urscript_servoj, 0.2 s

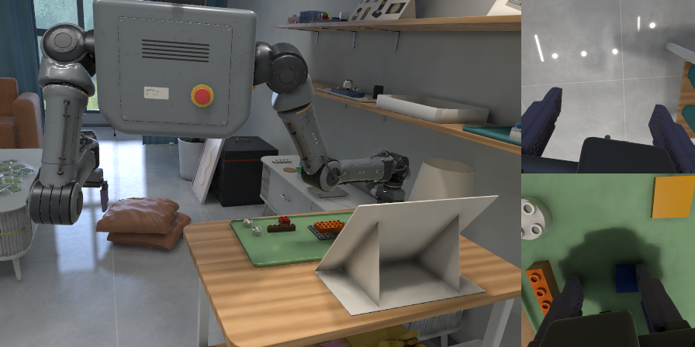R joints 14 22 57 66 2 -92 12, 312 -714 22, 0 0 -100, -96 -28 0, 58. L joints -30 0 6 132 16 -102 -21, 249 302 65, 0 0 -100, 0 -100 0, 94. Torso joints 456. Base. Camera -943 -84 591, 94 -12 -31, -10 -99 8
servoj([0.2444, 0.3920, 0.9910, 1.1488, 0.0293, -1.6060, 0.2131]) # right
rq_move(99) # right
servoj([-0.5308, 0.0059, 0.1066, 2.3029, 0.2826, -1.7831, -0.3658]) # left
rq_move(0) # left
set_torso([0.456])
set_base([0.000, 0.000, 0.0000])

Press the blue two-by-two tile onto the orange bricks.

servoj([0.2429, 0.3886, 0.9953, 1.1478, 0.0284, -1.6017, 0.2109]) # right
servoj([-0.5315, 0.0055, 0.1080, 2.3038, 0.2828, -1.7838, -0.3672]) # left
set_base([0.000, 0.000, 0.0003])
